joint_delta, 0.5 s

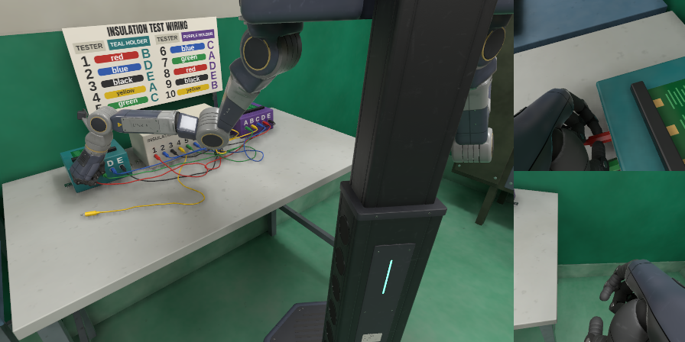R joints 67 29 -32 99 55 -97 -12, 442 -339 155, -3 40 -91, 100 9 0, 12, tips 17 28 106, 17 66 108, 6 43 74, -10 40 66, -21 39 59. L joints 51 45 42 57 -29 -64 55, 270 761 37, 48 5 -87, 60 -74 29, 0, tips 14 -35 106, 18 -56 109, 6 -45 62, -10 -43 55, -22 -42 51. Torso joints 662. Base. Camera -598 274 532, 87 -3 -50, -6 -100 -3

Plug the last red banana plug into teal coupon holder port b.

R500500500499500501500501i500500500m500500499r500500500l500500500 L503502497500510499483499t507478486i505521484m500499499r500499500l500500500 B500500500
